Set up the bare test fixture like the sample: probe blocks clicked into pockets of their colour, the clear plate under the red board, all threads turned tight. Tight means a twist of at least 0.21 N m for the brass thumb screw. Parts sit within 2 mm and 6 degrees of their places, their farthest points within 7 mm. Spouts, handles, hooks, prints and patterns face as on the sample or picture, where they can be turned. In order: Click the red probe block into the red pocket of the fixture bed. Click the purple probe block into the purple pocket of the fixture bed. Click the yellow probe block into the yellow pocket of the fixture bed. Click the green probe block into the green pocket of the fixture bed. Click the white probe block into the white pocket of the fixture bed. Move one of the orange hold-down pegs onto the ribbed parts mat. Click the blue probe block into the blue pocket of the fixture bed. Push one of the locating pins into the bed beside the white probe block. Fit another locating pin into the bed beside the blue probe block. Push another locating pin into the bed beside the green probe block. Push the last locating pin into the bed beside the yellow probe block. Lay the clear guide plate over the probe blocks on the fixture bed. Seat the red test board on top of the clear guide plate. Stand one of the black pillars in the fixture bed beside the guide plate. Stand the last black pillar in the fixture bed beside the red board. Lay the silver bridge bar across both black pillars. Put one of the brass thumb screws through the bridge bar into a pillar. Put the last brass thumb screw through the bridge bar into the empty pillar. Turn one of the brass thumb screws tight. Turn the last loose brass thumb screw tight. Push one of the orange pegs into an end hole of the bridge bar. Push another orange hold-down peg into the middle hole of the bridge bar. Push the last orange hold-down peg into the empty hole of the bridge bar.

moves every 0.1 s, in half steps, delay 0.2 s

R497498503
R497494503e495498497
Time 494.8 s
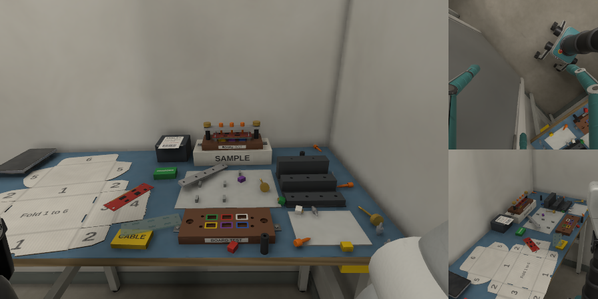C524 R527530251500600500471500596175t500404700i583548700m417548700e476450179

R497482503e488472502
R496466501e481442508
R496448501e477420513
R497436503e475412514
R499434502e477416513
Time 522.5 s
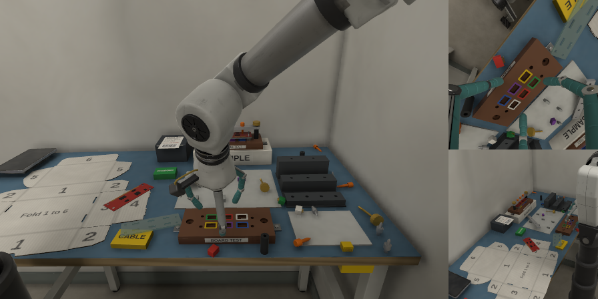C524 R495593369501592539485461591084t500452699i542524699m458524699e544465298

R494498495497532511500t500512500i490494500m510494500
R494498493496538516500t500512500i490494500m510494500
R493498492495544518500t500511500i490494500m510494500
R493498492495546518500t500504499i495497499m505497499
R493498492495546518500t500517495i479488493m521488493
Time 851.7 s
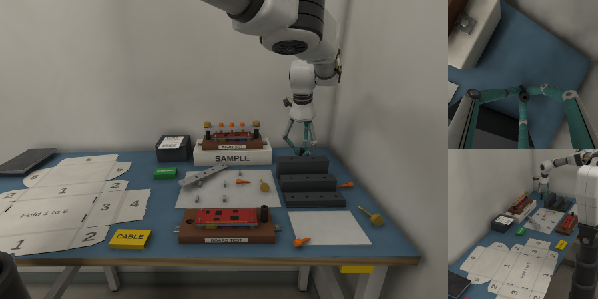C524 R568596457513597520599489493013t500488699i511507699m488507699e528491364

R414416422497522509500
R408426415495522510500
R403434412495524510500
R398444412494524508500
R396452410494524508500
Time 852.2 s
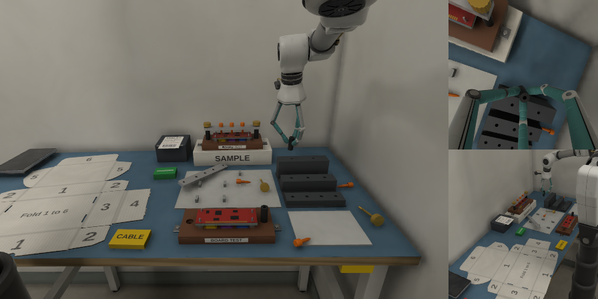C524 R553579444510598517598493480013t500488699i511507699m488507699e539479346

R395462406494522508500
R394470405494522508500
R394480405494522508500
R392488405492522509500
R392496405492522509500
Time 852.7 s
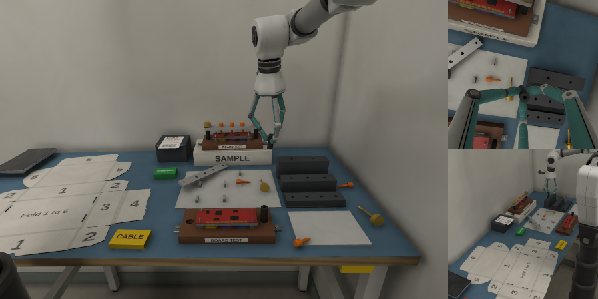C524 R532570425508599513593497464013t500488699i511507699m488507699e544473332

R392504405494524508500
R394512405493524506500
R396520404493524506500
R396530406492524507500
R398540410492524507500
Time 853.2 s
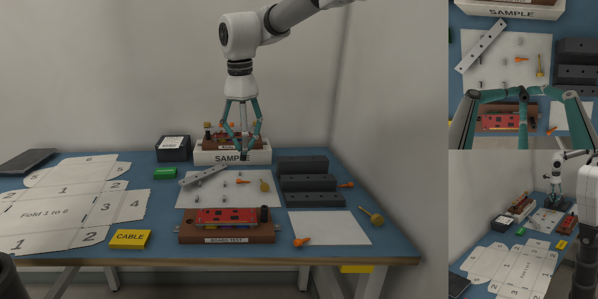C524 R510570406505600508586500449013t500488699i511507699m488507699e545472324

R400550411492524507500e498512509
R405560414493524506500e497512518
R414566423493524506500e495518525
R428568436495522504500e495526525
R446562452495516504500t500508498i490493496m512493495e494526523
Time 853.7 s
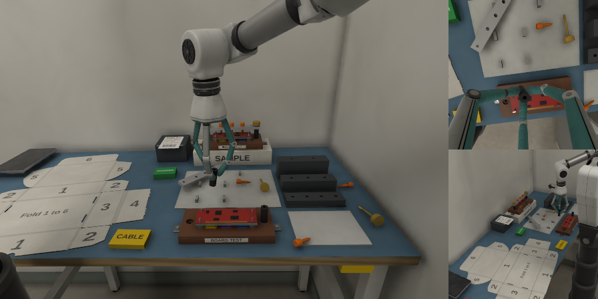C524 R490579387501600503576501436013t500488699i511507699m488507699e545474325

R465550467497510503500
R480532483
R491518490
R494506495
hold
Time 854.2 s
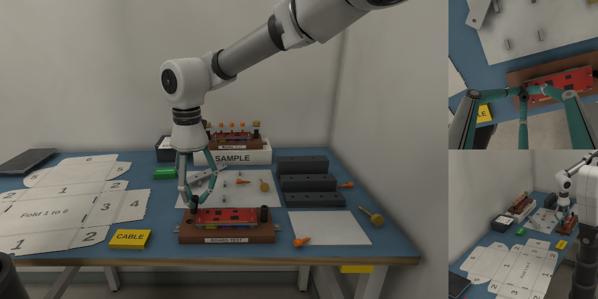C524 R480591378499600500569500428013t500487699i511506699m489507699e543479331

hold
R494500495505500496500
R491500490512502492500
R486502481521502487500i489495496
R482504476526502484500
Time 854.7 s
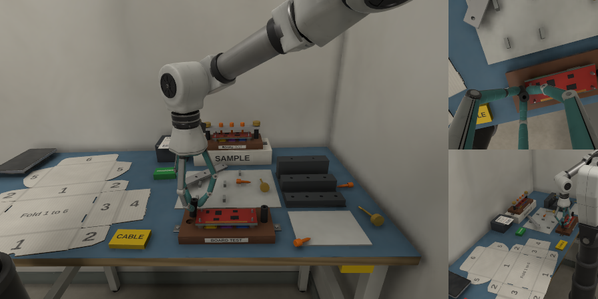C524 R479592378500600501569501427013t500487699i511506699m489507699e543479331

R481506472530502483500
R480506475532502482500
R484506480529502485500
R485506486522502489500
R491504490
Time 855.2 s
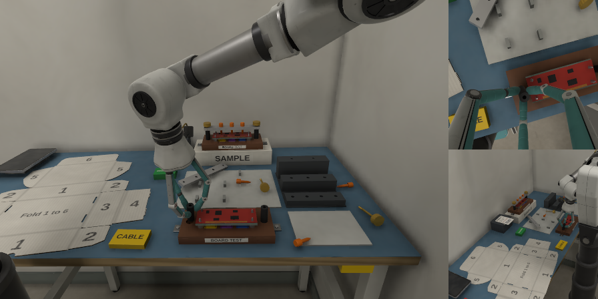C524 R477594374511597520568507427013t500487699i511506699m489507699e543482331

R494504493
R496502495
R496502495
R497500497495500497500
R498500501489500497500
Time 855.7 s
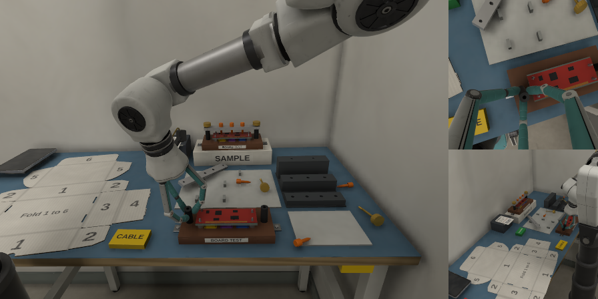C524 R476595373514595527568510427013t500487699i511506699m489507699e542485332

R498498509480500498500
R498498513473500500500
R496498516470500498500
R494498516470500498500
R495498512479500498500
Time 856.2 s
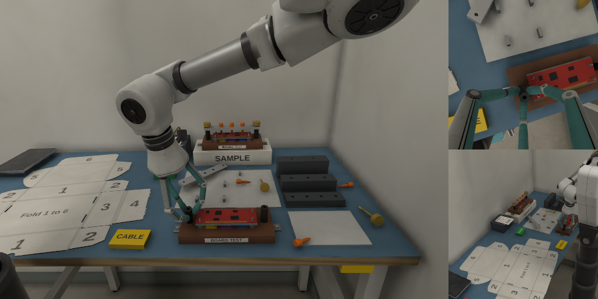C524 R476595374515598516568501427013t500487699i511506699m489507699e541486336

R496498507485500500500
hold
hold
Ri490494496m511492495
hold
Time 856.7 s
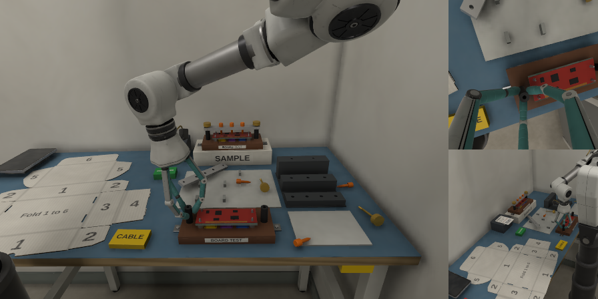C524 R476596375516599503568492427013t500487699i511506699m489507699e539487342

hold
Rt500504498i495497498m505496498
Rt500501500i500501500m500501500
Rt500499500i501501500m499501500
Rt500498500i501501500m499501500
Rt500498500i502501500m499501500
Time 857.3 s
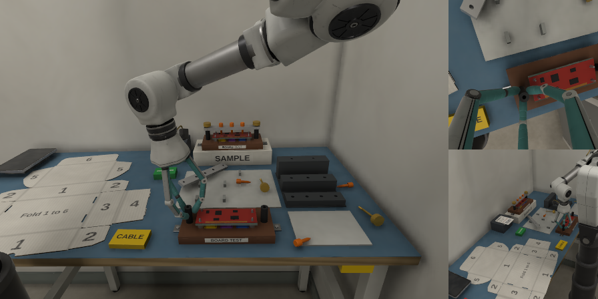C524 R476596375515599503568492427014t500487699i512507699m488507699e539487342

Rt500498500i502501500m498501500
Rt500498500
Rt500498500i502501500
R498494499t500495500i504502500m496502500
R498486499
R498478499
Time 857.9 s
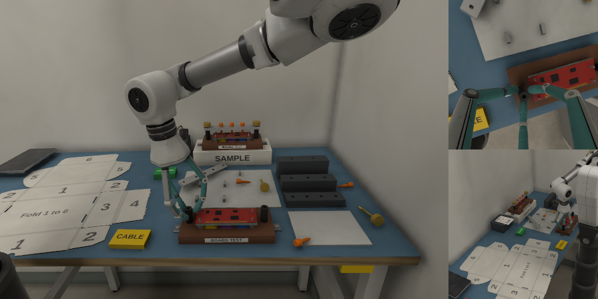C524 R476596375515599503568492427021t500483699i515509699m485509699e539487342

R498472499
R498476499
R498484499
hold
hold
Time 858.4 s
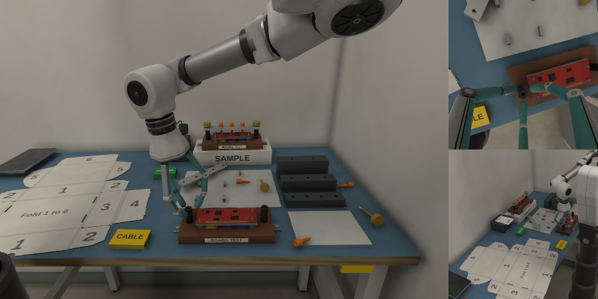C524 R476592375515599503568492427030t500479699i518510699m482511699e540486341

hold
R497484505
R501472516501500504500t500496500i504502500m497502500
R504462543500498508500t500491500i508504500m493504500
R510462568500496515500
R515470600501496518500t500496500e507470494
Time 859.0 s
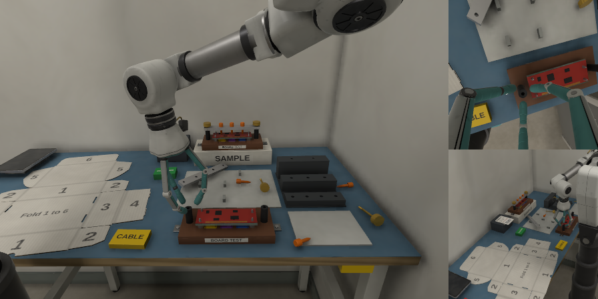C524 R476590376515599503568492427031t500478699i519511699m481511699e540485341

R520482621503496522500
R522494635503496522500
R524502641503494522500
R524510643503494522500
R524516641503494524500
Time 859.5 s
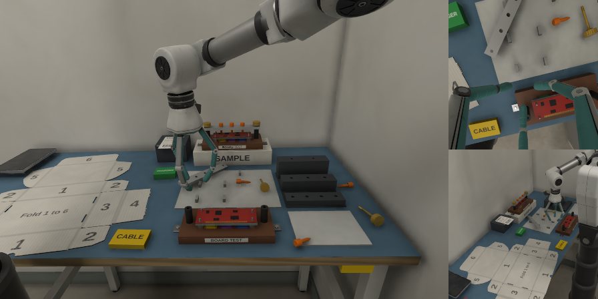C524 R479585396503600504570501429046t500470699i526514699m475515699e541480341

R523524633503496524500
R520526623504496522500
R517526597506496519500
R511522572504496513500e481520533
R506514540503498510500
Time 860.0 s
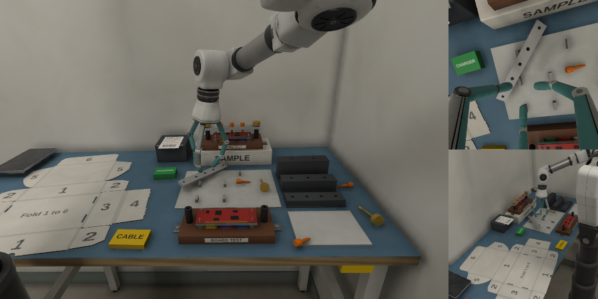C524 R483589424486599504572513432046t500470699i526514699m475515699e536485351

hold
R497500505502500501500
hold
R498496499
hold
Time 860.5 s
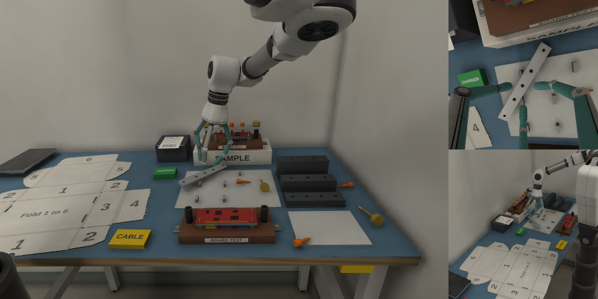C524 R484592434479598505572519433046t500470699i526514699m475515699e534487355

hold
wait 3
R496506499496500495500
R494518500491498492500
R490532501488498489500
R488542502488498487500
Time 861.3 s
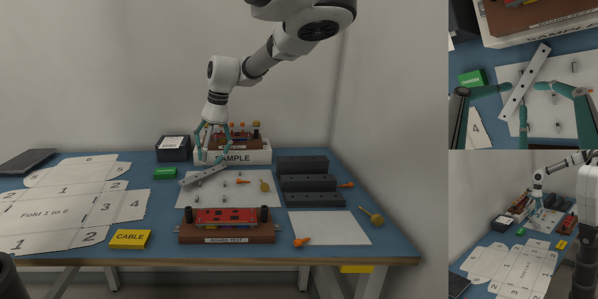C524 R484592434480598505572518433046t500470699i526515699m475515699e534487355

R487542500490498488500
R491538498493498492500
R493528498
R495518497
R498508499499500498500
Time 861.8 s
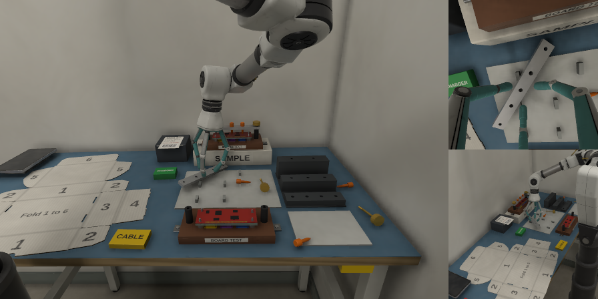C524 R483600434487599497574508433046t500470699i526514699m475515699e529491363

R498502499
hold
hold
Rt500502500i498499500m502499500
Rt500508500i493497500m507496500
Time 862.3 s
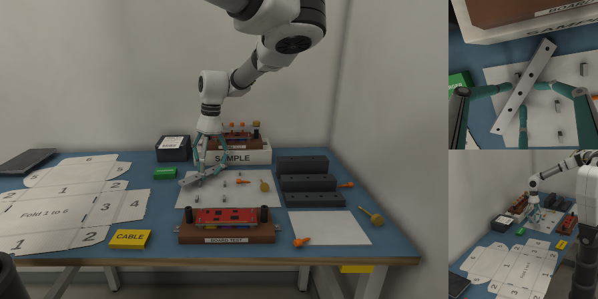C524 R483603434488599496574507433046t500470699i526514699m475515699e527492364

Rt500502500i498499500m502499500
Rt500506498i492496498m508496498
R499496496t500508498i490494497m510494497
R500488494500502500500
R502476487499506498500t500508499
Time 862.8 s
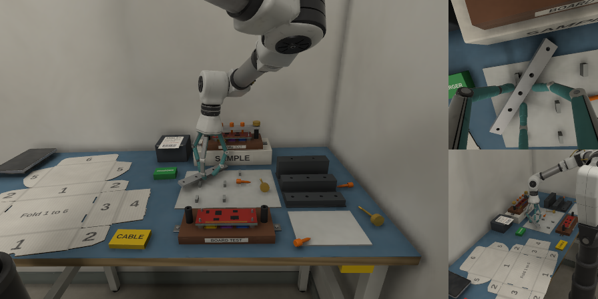C524 R483603434488599497574507433034t500475699i520512698m481512698e527492364

R506456471499514498500t500508498i495495499m504495499
R510440451499522496500t500508499m503497500
R517430424496532495500m502499500
R521428404496540493500
R527436388498544492500t500507499i494493498m502499500
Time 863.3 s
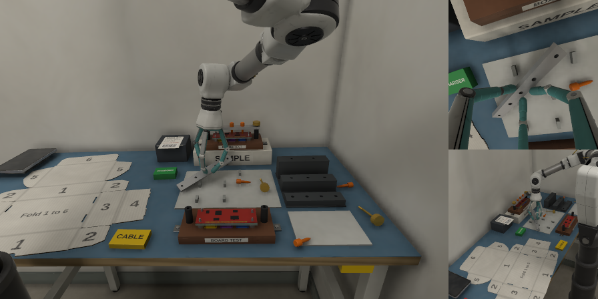C524 R484596429489599497568505427020t500480699i513512698m490505697e531489361

R528446379498546492500t500496502i506502503m492504503
R530458372498546492500
R525470388498540492500i507504502
R514482427496526495500
hold
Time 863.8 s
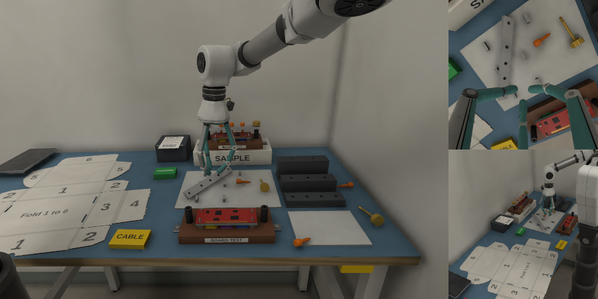C524 R491585406494600499543502410025t500481700i516509700m484509699e541480341

hold
hold
R497498497500500500500
hold
hold
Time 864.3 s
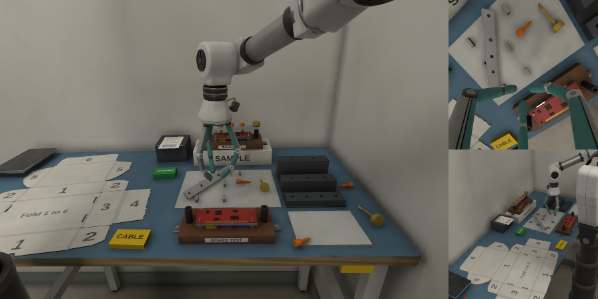C524 R492584400495600498535500406027t500480700i517510699m483510699e543478334

R495500506500494500500i501500500m499501500
R492502515501484498500t500494499i506503500m495504500
R488504531501472498500t500492499i507504500m493504500
R484506543503460497500t500493500
R482508551503454495500
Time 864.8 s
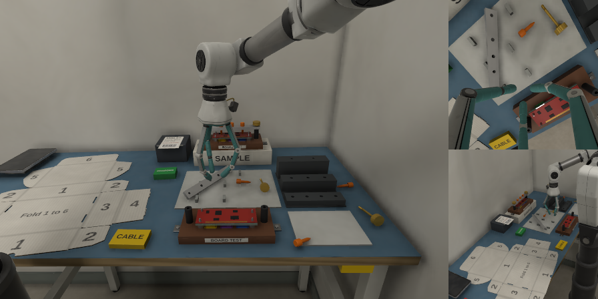C524 R492584401495600498540500408034t500477699i520512699m480512699e543478335

R481512554505450494500
R479514556505452494500
R479518556503454497500
R482526558503464497500
R482534558501476498500
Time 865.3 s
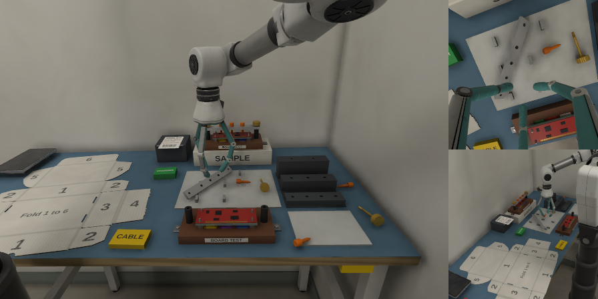C524 R489587412499600499567500426043t500472700i524514699m476514700e539481345

R484536551
R487532539
R492520523502498499500
hold
hold
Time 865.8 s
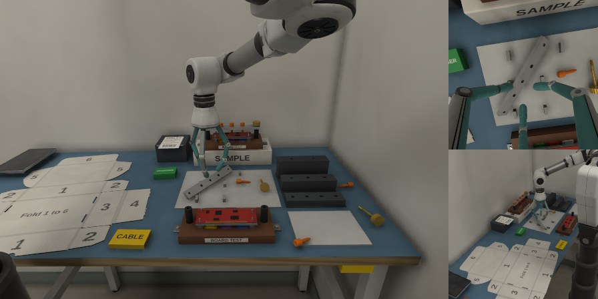C524 R486594423500600499576500436043t500472700i524514699m476514700e534486356

hold
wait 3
R495498497
hold
hold
hold
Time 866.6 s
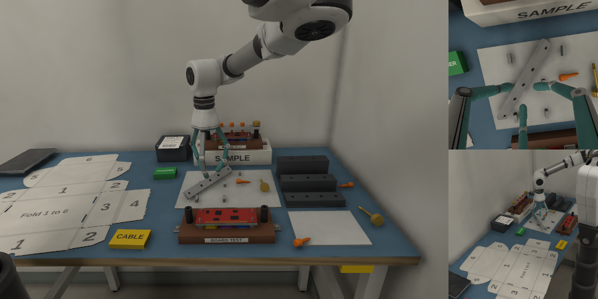C524 R486595424500600500577500436043t500472700i524514699m476514700e533487357

hold
R499510498
R499524496
R501536496
R503540495
R503532495
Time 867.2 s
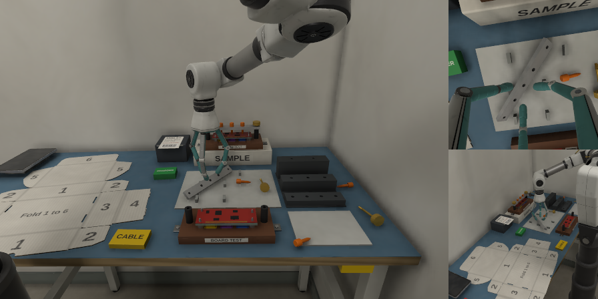C524 R486597424500600500577500436043t500472700i524514699m476514700e533488357

R504520493
R506510492
R506506492
R506504492
R504504493t500501500
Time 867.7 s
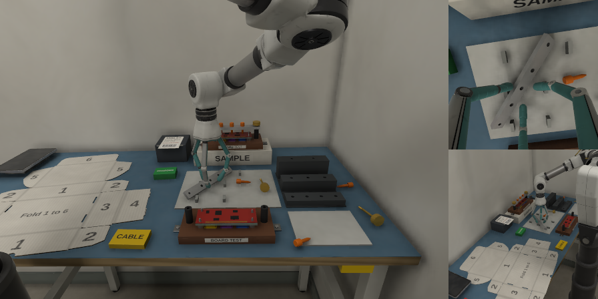C524 R487603423500600500577500436044t500471700i524514699m476514700e532490357

R504504493
R502504493t500502499
hold
Rt500503499
hold
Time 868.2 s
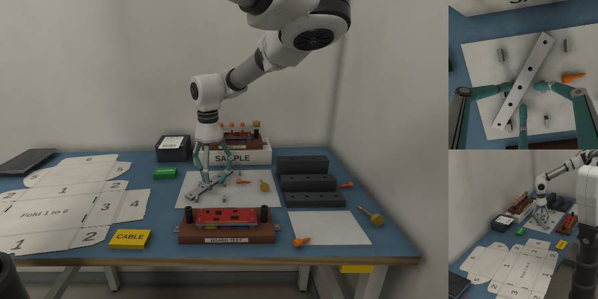C524 R488604422500600500577500436044t500471700i524514699m476514700e533491356

Rt500502500
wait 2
R496498499e498496507
R492498500499498498500
R492500500
R494504500
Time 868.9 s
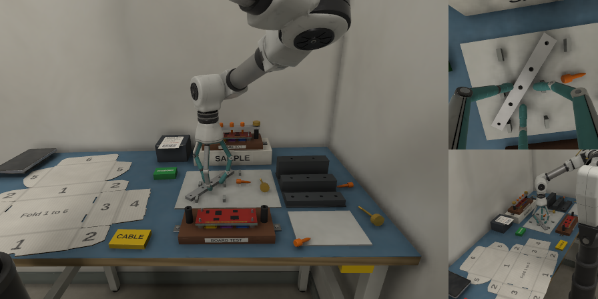C524 R488604422500600500577500436043t500472699i524514699m476514700e533490356

R496506499
R498506499t500499500
R498504499
hold
hold
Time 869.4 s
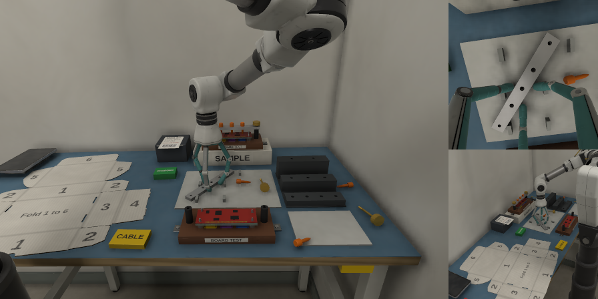C524 R487606422501600500577499437042t500473699i524514699m476514699e532491358

Rt500504500i496498500m504498500
hold
Rt500504500
R498500499500500500500t500499500i496498500m504498500
hold
Rt500503499m503498499
Rt500511498i490494497m511494497
Rt500517495i482489493m518489493
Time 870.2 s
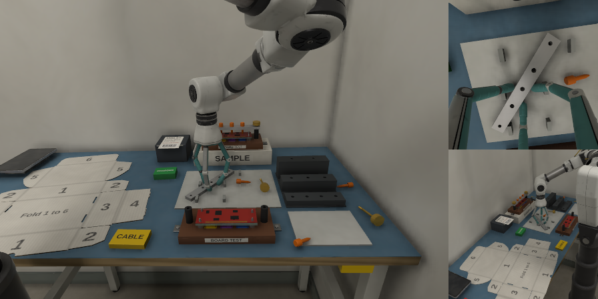C524 R487606422500600500577500437035t500474699i519512699m480512699e532491358

Rt500518495i480487492m519487493
R499498496t500521494i486486494m513486494
Rt500519495i494486497m507486497
Ri497486497m504486497
Ri498485497m503485497
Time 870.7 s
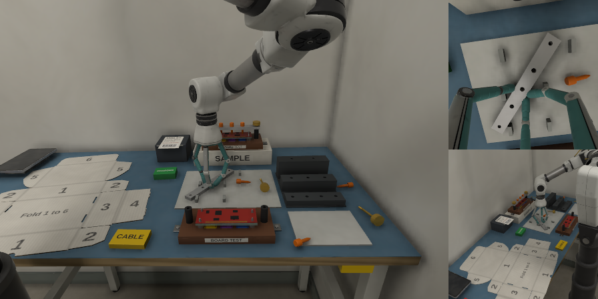C524 R487606422500600500577500437019t500477699i506510696m493510696e532491358

Rt500518495i500486498m501486498
Rt500517495i503487498m498488498
R498496499i504488499m497488499
R498492499t500515496i495493497m505493497
R498486499t500517496i493492497m507492497
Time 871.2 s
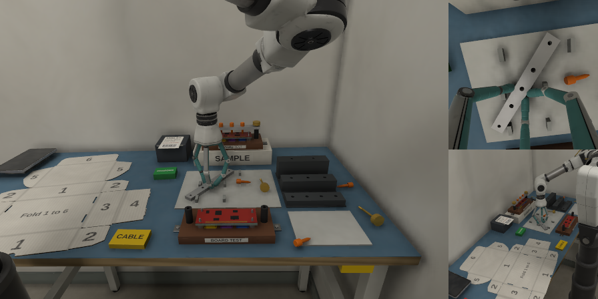C524 R487606422500600500577500437019t500476699i508509697m492509697e532491358

R498478499t500518495i492491496m508491496
R498474499t500517495
R498472499t500515496i496490497m505490497
R498476499t500514496i498491498m504491497
R498480499m502491498
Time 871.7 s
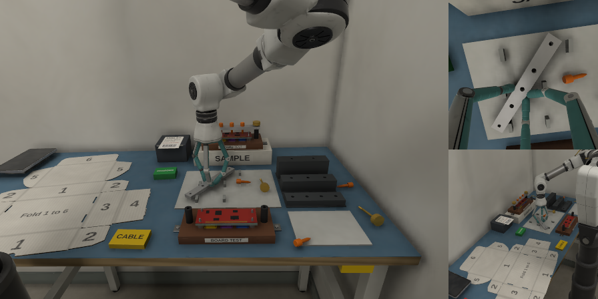C524 R487603422500600500577500437019t500477699i506510696m493510697e532490357

Rt500513497i499491498m502492498
Ri498493498m502493498
hold
hold
R500490492500504500500
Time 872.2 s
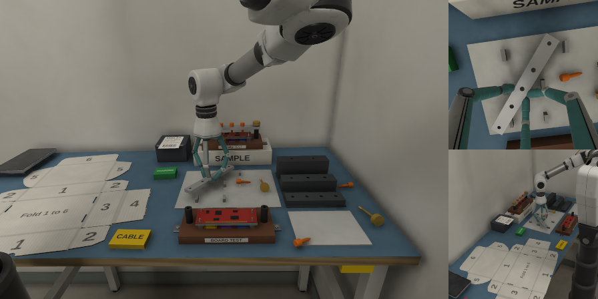C524 R487600422500600500577500437020t500476699i507510696m493510696e533489357

R501482483500508500500
R504470472502514499500
R507460460502520499500
R508452452502528499500
R510450445502532499500
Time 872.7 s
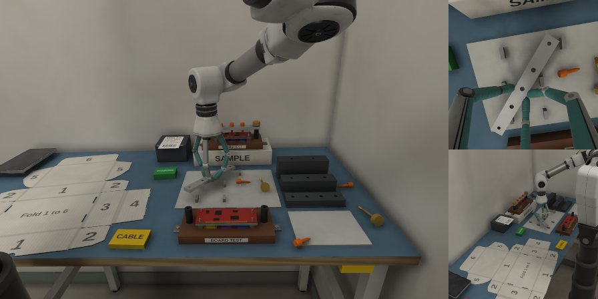C524 R488598420500600500575500434020t500476699i507510696m493510696e534487355

R509454441502534499500
R510462436502536499500
R510470436502538499500
R510478434502538499500
R508484437502538499500
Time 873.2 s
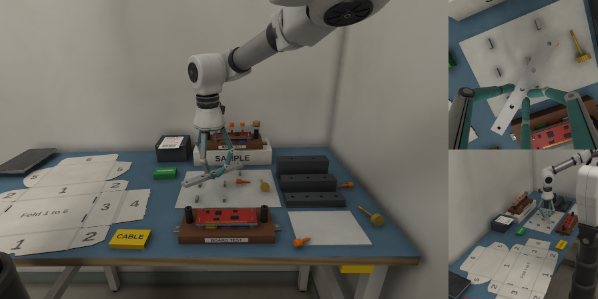C524 R490590410501600502559501419020t500476699i507510696m493510696e540482344

R508488435502538499500
R508488435502538499500
R508488435502538499500
R508486437504538499500
R508488437502538499500
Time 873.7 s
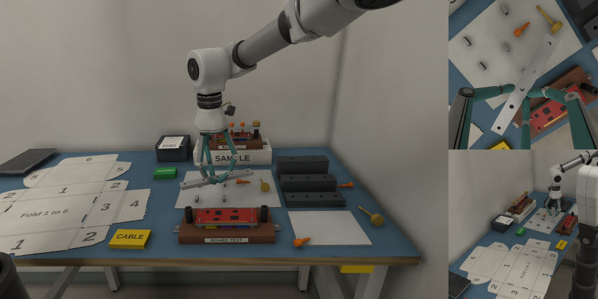C524 R493587397502600503535502406020t500476699i507510696m493510696e543478332

R508490437502538499500
R508492437502534499500
R507496439502530499500
R507502441502524499500
R505508448500516500500
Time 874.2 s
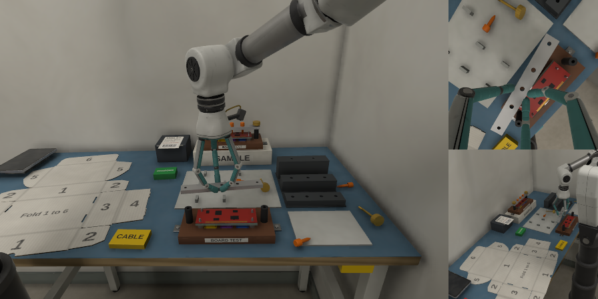C524 R495585384503600505509504400020t500476699i507510696m493510696e545474321

R505510455500510500500
R502510466
R501508475
R500504485
R500500492
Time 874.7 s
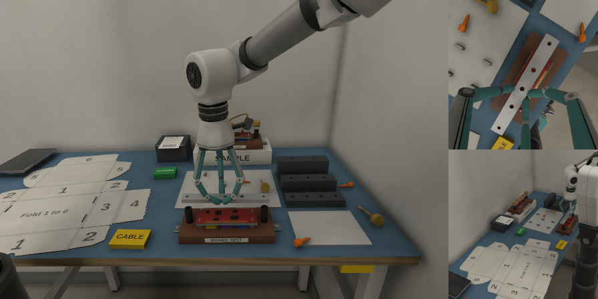C524 R497587374503600505497505400020t500476699i507510696m493510696e545471313

hold
hold
hold
R495500497502500499500
R495504497503500497500
R495508497
